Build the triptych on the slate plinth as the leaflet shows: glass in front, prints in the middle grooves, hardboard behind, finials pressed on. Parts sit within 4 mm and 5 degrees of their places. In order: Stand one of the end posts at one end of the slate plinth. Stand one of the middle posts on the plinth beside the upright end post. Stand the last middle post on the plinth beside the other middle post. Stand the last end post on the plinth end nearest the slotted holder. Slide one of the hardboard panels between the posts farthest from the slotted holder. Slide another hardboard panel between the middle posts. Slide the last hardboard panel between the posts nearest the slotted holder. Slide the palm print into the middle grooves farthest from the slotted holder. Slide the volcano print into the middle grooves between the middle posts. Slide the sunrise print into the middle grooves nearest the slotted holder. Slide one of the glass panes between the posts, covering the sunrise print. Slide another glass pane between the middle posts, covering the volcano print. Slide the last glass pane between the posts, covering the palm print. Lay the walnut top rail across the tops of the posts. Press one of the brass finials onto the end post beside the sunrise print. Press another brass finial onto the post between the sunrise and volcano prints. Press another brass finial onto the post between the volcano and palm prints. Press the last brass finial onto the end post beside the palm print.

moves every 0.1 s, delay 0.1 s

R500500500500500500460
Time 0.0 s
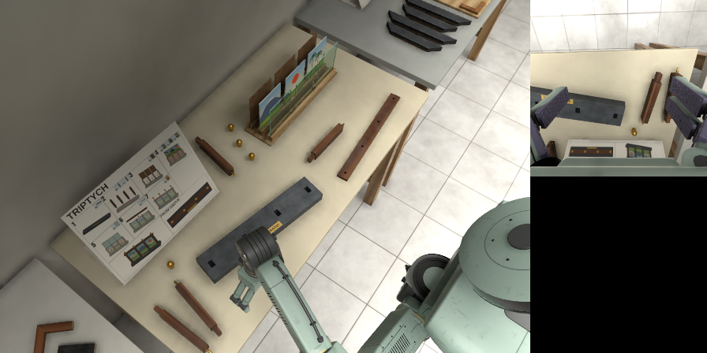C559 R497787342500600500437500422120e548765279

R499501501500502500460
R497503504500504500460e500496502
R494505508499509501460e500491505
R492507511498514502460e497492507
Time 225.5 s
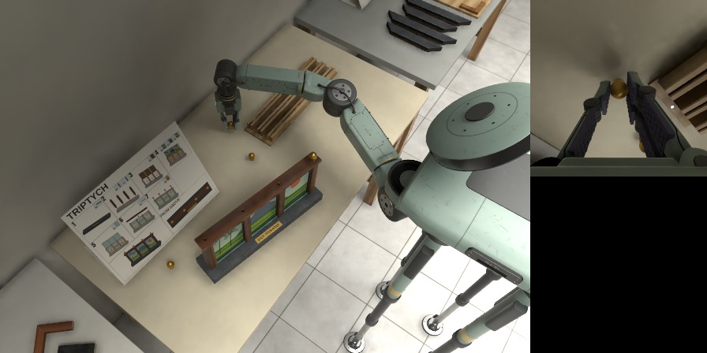C559 R471829506499600499598501519021e559776488

R507460466495495502500
R510461461495494502500
R513462460495493502500
R515463459495493501500
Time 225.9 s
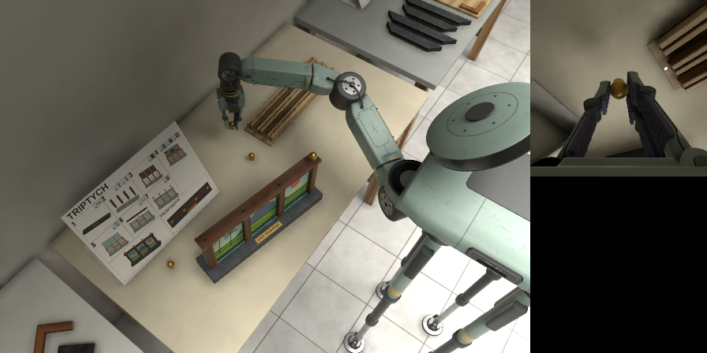C559 R474812492496600493596505526021e564768488

R518464459495492500500
R520466458496492500500
R522467457497491500500
R523469458499491500500
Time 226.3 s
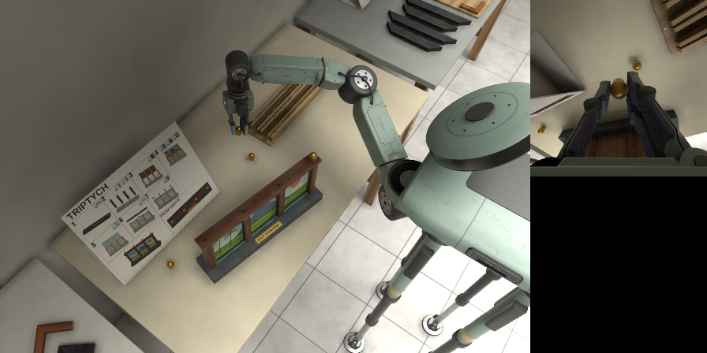C559 R481798475496599488593508536021e570761487

R524471458499492500500
R525473457500492499500e511487496
R527474455500491499500e505494498
R527476455502491499500e500499499
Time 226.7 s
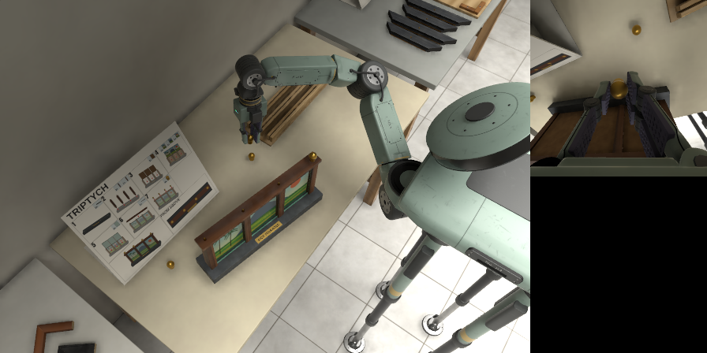C559 R491786458497599488588508547021e576754486

R528478455502492499500e500494497
R527481454503493499500e501487492
R527484452504493499500e499485490
R526488451505493499500e488494491
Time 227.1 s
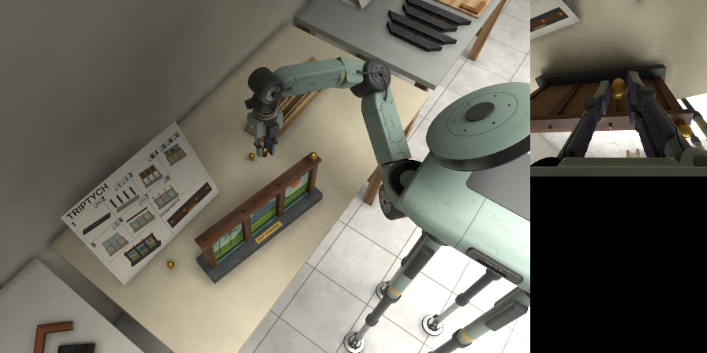C559 R502778439498600492583506556021e577751484

R523492452505493499500e484495491
R518498457504494499500e486493489
R514503464503496499500e485496491
R507506479501498500500e485506497
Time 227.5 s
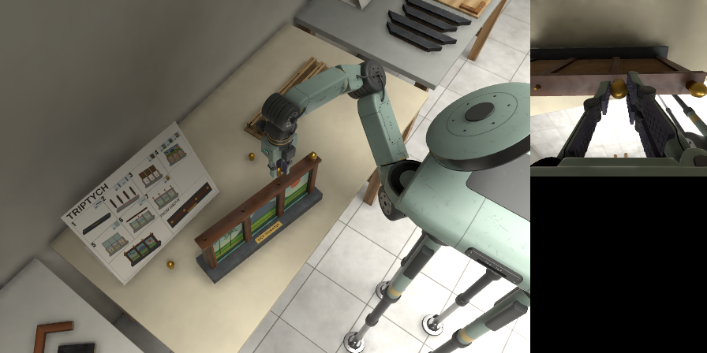C559 R511775421499600499577501564021e573747480

R503506491500499500500e487510502
Re493507502
R500501499
hold
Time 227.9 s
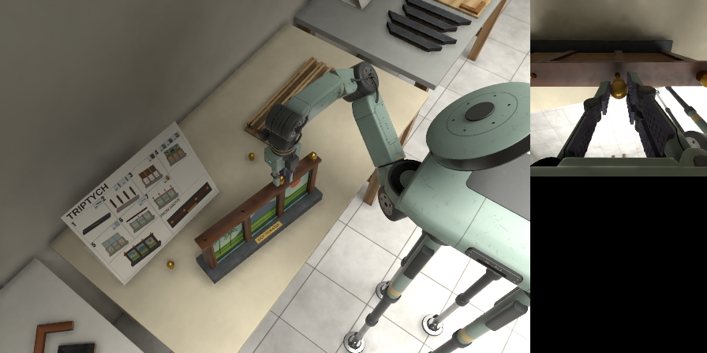C559 R513777417500600500576500565021e568750480

hold
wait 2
R499501501
R498502502
R497504502
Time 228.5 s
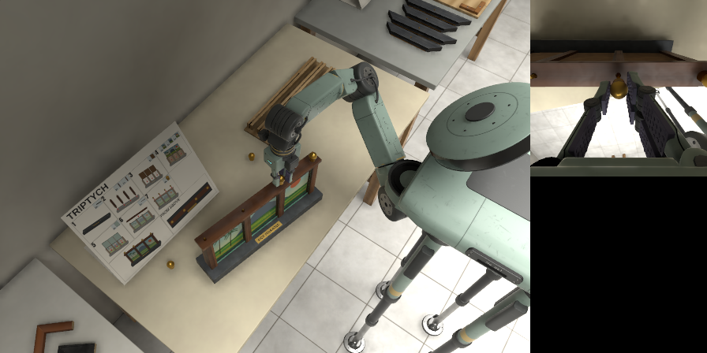C559 R512777417500600500576500564021e568750480

R497504502
R498504502
R499504502
R500505501
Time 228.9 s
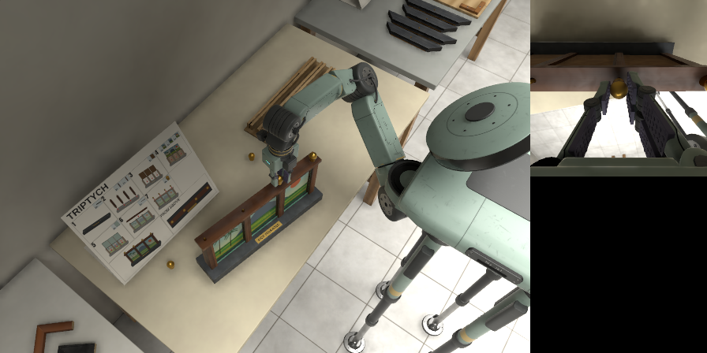C559 R511779418500600500576500565021e568751480

R500505500
R500504500
R500504500
R500505500
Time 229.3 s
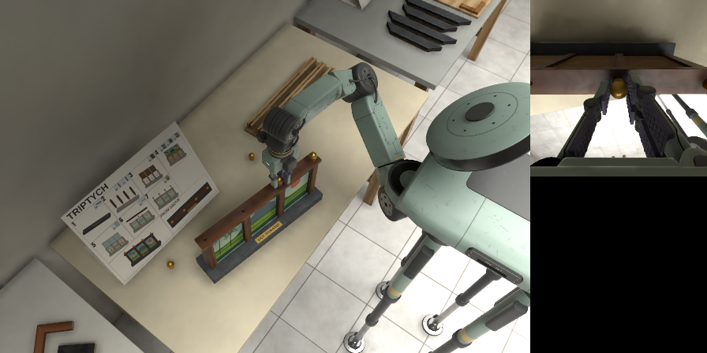C559 R511781418500600500576500565021e568752481

R500505500
hold
R500503500
hold
hold
R500500500
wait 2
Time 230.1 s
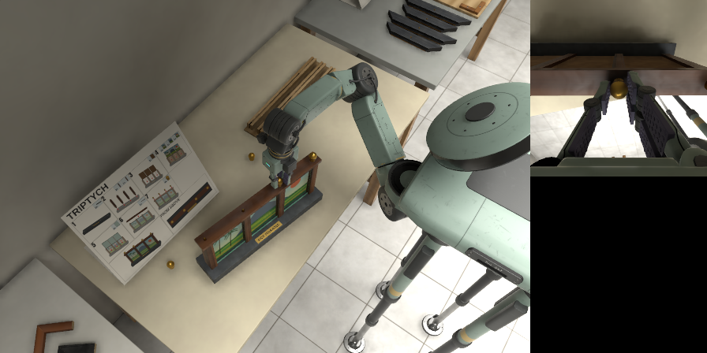C559 R511782418499600500576500565021e568752481

hold
R500500500500500500518
hold
hold
hold
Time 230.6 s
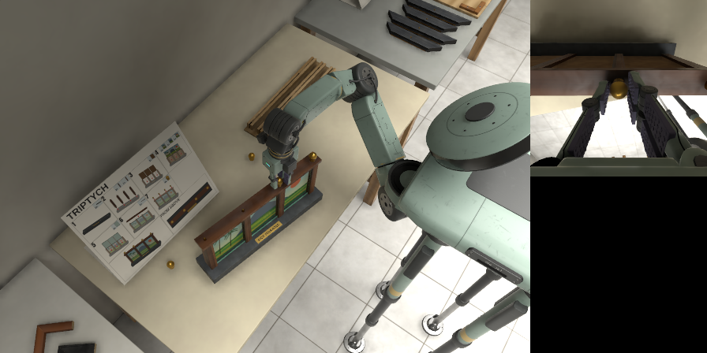C559 R511782418499600500576500565028e568752481

hold
hold
R500499500
R500495500
R498491502500499500500
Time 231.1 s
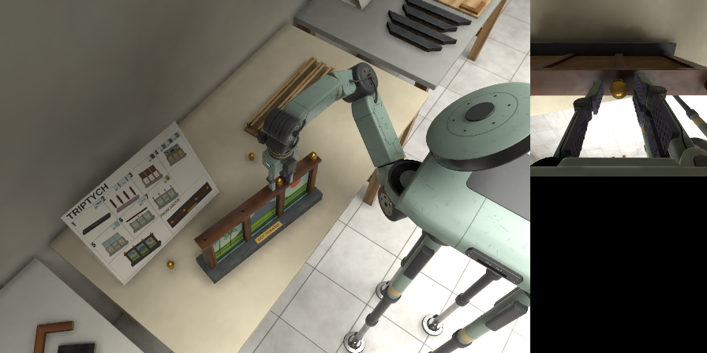C559 R511782418499600500576500564039e568752481

R494488508500498501500
R488491516500496502506
R481501527499494503500
R476512535499492504500
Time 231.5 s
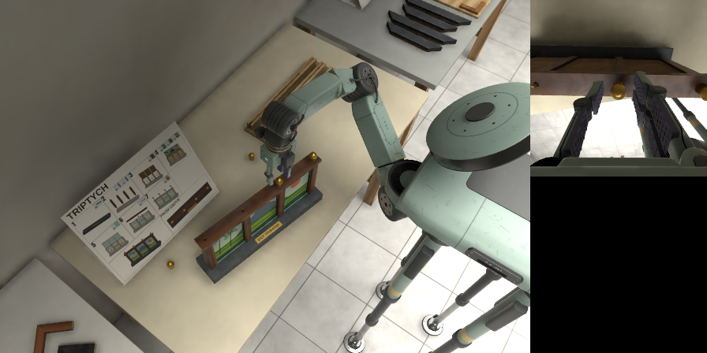C559 R509778421498600500575501567040e568752481

R476521541500491504500
R479524541501491505500
R483526542502490505500e516517515
R486529542502490504500e520514514
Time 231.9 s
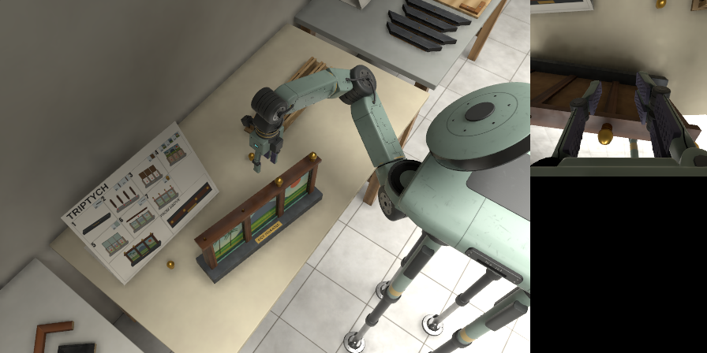C559 R500785436493600499566506575045e569761487

R489531540503490504500
R490534540504490504500
R492536538504490504500e518521513
R494538536504490503500e521512510
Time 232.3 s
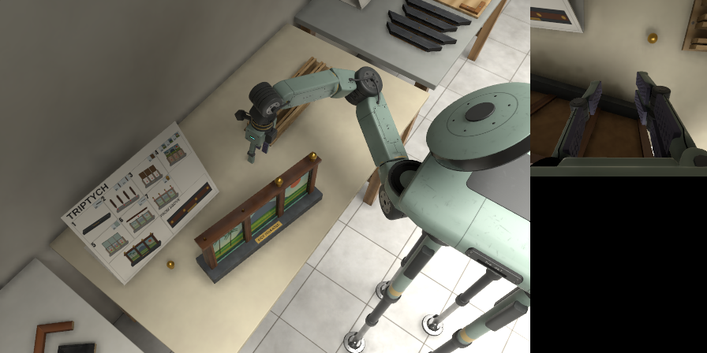C559 R495797453488599501554506584045e576769493

R494539535504491503500e520513509
R494539533504491502500
R494541530504491502500
R494537525504492502500
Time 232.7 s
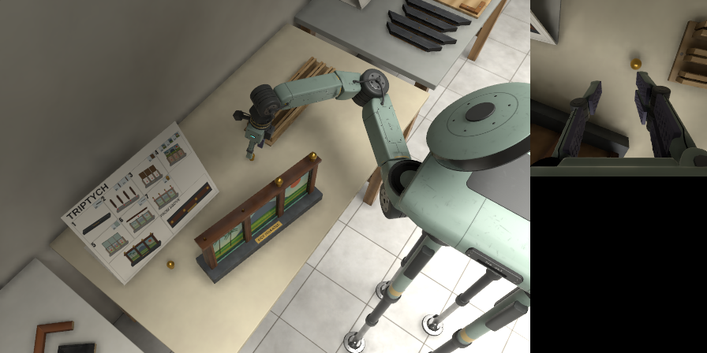C559 R492813467484599504542503591045e583775496

R495528518503495501500
R497516511502497501500
R499507505
hold
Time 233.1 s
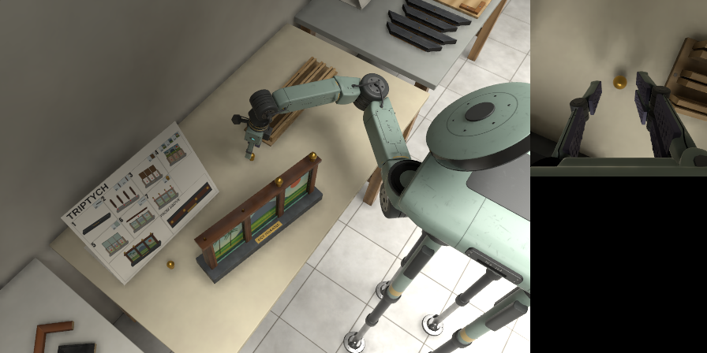C559 R490825475482598506534500594045e585782498

R500500500
hold
hold
R500505499
R500512499
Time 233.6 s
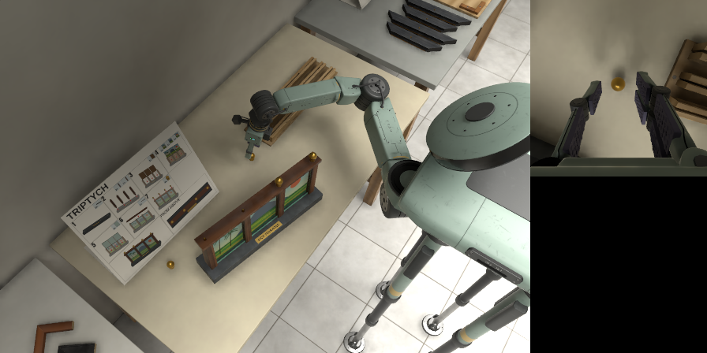C559 R490826476482598507534500594045e586782498

R500519499
R500522500499500499486
R500518500
R500511500500500500500
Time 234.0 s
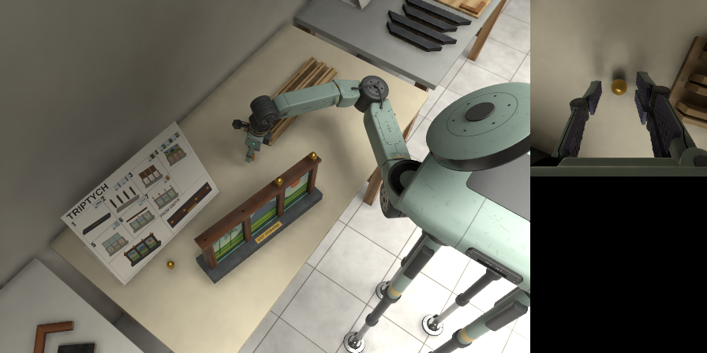C559 R490832475482598506534500594044e586785499

R500504500
hold
hold
R500500500500500500480
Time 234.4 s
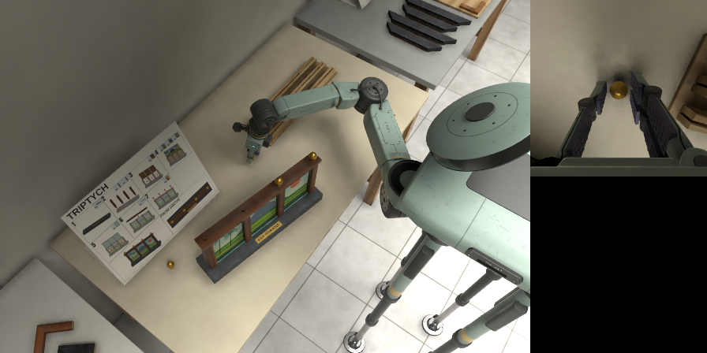C559 R490835476482598506534500594031e586787499

hold
hold
hold
hold
